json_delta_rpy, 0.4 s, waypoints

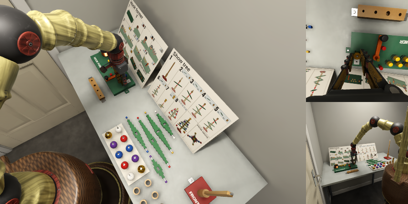R 610 239 60, 0 0 -100, 6 100 0, 24. Base. Camera 350 -272 877, 32 33 -89, 73 -69 1

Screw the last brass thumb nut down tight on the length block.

{"arm": {"position": {"x": 1.2, "y": -0.2, "z": -0.8}, "rotation": {"roll": 0.0, "pitch": -0.5, "yaw": -56.4}, "grip": 0.00}, "base": {"forward": 0.0, "left": -0.1, "turn_left": 0.0}}
